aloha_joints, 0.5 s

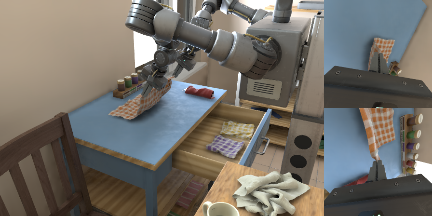R joints 115 7 -118 118 -67 -18 108, 536 -83 910, 51 1 -86, 86 1 51, 2. L joints 115 29 -121 127 -65 -23 94, 533 217 909, 50 1 -86, 86 0 50, 2. Torso joints 650. Base. Camera -115 1179 1385, 46 -78 -43, -87 -50 -1
[2.016, 0.507, -2.118, 2.216, -1.131, -0.400, 1.639, 0.02, 2.001, 0.128, -2.052, 2.054, -1.164, -0.313, 1.880, 0.02, 0.650, 0.000, 0.000, 0.000]

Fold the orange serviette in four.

[1.934, 0.481, -2.147, 2.337, -1.151, -0.457, 1.779, 0.05, 1.937, 0.082, -2.083, 2.169, -1.162, -0.346, 2.029, 0.05, 0.650, 0.000, 0.000, -0.001]
